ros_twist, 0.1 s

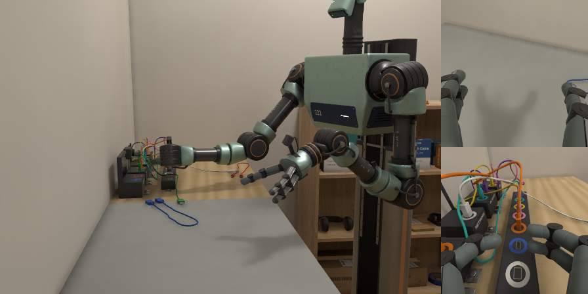R 542 -476 874, -26 -92 -29, -96 27 0, 30, tips 0 -24 130, 12 23 130, -12 23 131. L 532 236 940, 91 0 -41, 0 -100 0, 126, tips 0 75 145, 12 -74 147, -12 -74 147. Base. Camera 1064 1164 1228, -41 -90 -17, -91 42 -1

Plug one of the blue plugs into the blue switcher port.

right_twist: {linear: {x: 0.020, y: 0.029, z: 0.031}, angular: {x: 0.21, y: -0.35, z: 0.51}}
right_gripper: {position: 0.030}
right_thumb: {thumb_x: 0.000, thumb_y: 0.000, thumb_z: 0.000}
right_index: {index_x: 0.000, index_y: 0.000, index_z: 0.000}
right_middle: {middle_x: 0.000, middle_y: 0.000, middle_z: 0.000}
left_twist: {linear: {x: 0.000, y: 0.000, z: 0.000}, angular: {x: 0.00, y: 0.00, z: 0.00}}
left_gripper: {position: 0.126}
left_thumb: {thumb_x: 0.000, thumb_y: 0.000, thumb_z: 0.000}
left_index: {index_x: 0.000, index_y: 0.000, index_z: 0.000}
left_middle: {middle_x: 0.000, middle_y: 0.000, middle_z: 0.000}
cmd_vel: {linear: {x: 0.000, y: 0.000}, angular: {z: 0.00}}
